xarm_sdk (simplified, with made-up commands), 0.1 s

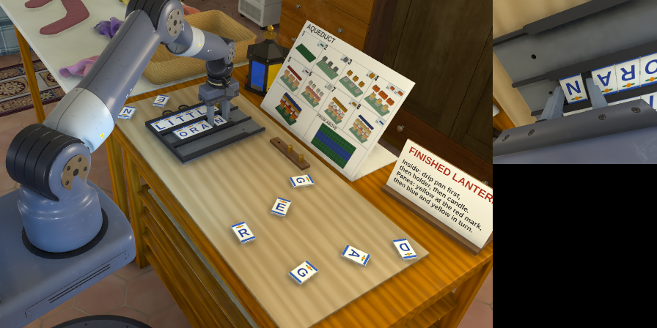R 638 194 32, -1 -1 -100, -99 10 1, 41. Base. Camera -189 -713 878, 56 53 -64, 72 -69 6
arm.set_servo_cartesian([638.2, 194.2, 32.2, 179.7, -0.7, -96.0])
arm.set_gripper_position(317)
base.move(0.0, 0.0, 0.0)

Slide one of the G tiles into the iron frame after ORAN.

arm.set_servo_cartesian([638.6, 189.7, 49.8, 179.7, -0.7, -94.5])
